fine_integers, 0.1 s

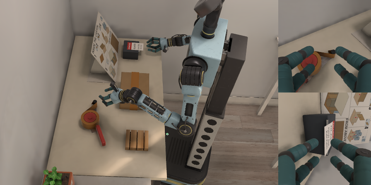R 413 -402 88, 92 23 -31, 30 7 95, 20, tips 19 -18 131, 19 18 131, -19 18 131, -19 -18 131. L 501 237 230, 79 -21 -57, -26 -97 -1, 36, tips 18 26 131, 19 -26 131, -19 -26 131, -19 26 131. Base. Camera 79 1282 1609, 14 -63 -77, -96 -28 6
41312,-40216,8781,12816,16414,11975,2004,1873,-1811,13112,1857,1813,13124,-1857,1838,13128,-1857,-1801,13123,50060,23707,23017,26643,-3596,13859,3608,1830,2605,13064,1857,-2623,13096,-1857,-2615,13058,-1857,2631,13131,0,0,0

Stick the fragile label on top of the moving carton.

43783,-39350,7710,12843,16430,11954,1970,1873,-1816,13045,1857,1850,13156,-1857,1829,13133,-1857,-1769,13138,50091,23724,22995,26642,-3595,13857,3581,1827,2567,13065,1857,-2592,13089,-1857,-2620,13052,-1857,2623,13136,1,-7,2
